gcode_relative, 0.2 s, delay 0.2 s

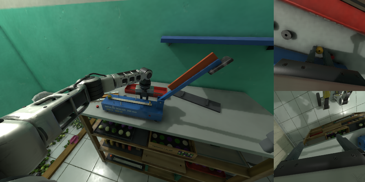R 319 -251 221, 0 0 -100, 0 100 0, 110. L 583 170 15, 0 0 -100, 24 -97 0, 24. Base. Camera 122 34 427, 77 32 -56, 38 -93 0

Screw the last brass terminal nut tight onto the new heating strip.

T2 G91 G1 X0.7 Y0.2 Z17.3 A0.0 B0.1 C12.2 S0.0
